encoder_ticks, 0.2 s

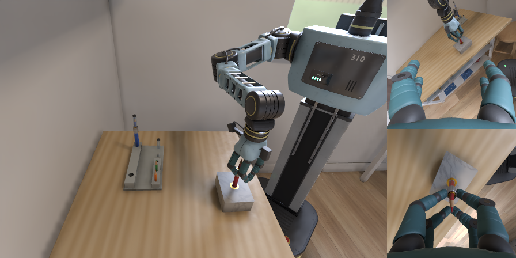R joints 75 19 -78 78 -105 94 70, 521 -59 120, 0 0 -100, -97 23 0, 12, tips 19 -13 130, 19 15 131, -19 4 131, -19 -7 131. L joints 10 42 27 131 -85 96 -143, 407 238 319, 42 -70 -57, -88 -19 -43, 112, tips 19 66 131, 19 -66 131, -19 -66 131, -19 66 131. Torso joints 662. Base. Camera 957 97 551, -64 -52 -56, -67 74 8
2904,2266,1162,2935,853,3116,2845,12,19,-13,130,19,15,131,-19,4,131,-19,-7,131,2164,2525,2352,3541,1084,3143,422,112,19,66,131,19,-66,131,-19,-66,131,-19,66,131,662,0,0,2048

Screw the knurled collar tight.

2897,2255,1177,2908,836,3125,3098,0,19,-5,127,19,-3,123,-19,-11,122,-19,8,123,2164,2524,2352,3540,1084,3143,421,112,19,66,131,19,-66,131,-19,-66,131,-19,66,131,662,0,0,2048
